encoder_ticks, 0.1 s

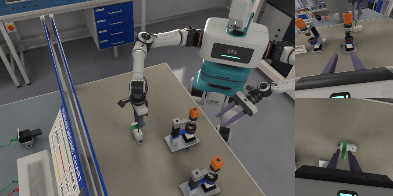R joints 108 45 -116 64 -73 85 67, 567 -383 133, 0 0 -100, -78 -63 0, 34. L joints 112 45 -133 138 5 -34 -84, 427 21 137, 54 -65 -54, -77 -63 0, 52. Torso joints 387. Base. Camera 1295 -134 1135, -66 -19 -73, -28 96 1
3277,2555,733,2777,1218,3010,2808,34,3326,2555,533,3620,2110,1663,1089,52,387,0,0,2048

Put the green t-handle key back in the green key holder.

3337,2555,728,2789,1236,3060,2818,60,3320,2556,534,3619,2105,1662,1090,52,389,0,0,2048
